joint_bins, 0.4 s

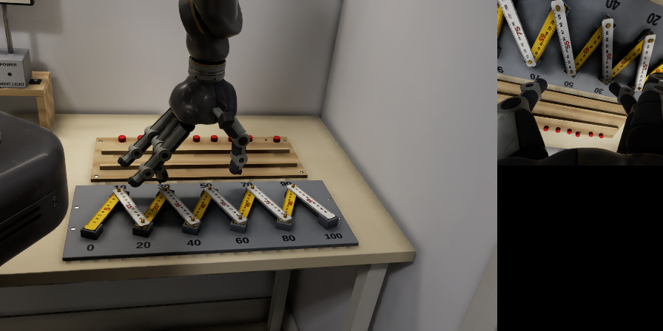R joints 16 40 16 118 -29 30 -132, 521 -15 57, -2 2 -100, -77 64 3, 116, tips 0 -74 176, 30 120 161, 0 66 178, -30 125 157. Torso joints 783. Camera -144 -406 520, 79 35 -50, 45 -89 10

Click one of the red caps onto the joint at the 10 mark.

87 133 112 112 154 132 211 144 128 136 128 128 128 128 128 116 128 128 128 128 128
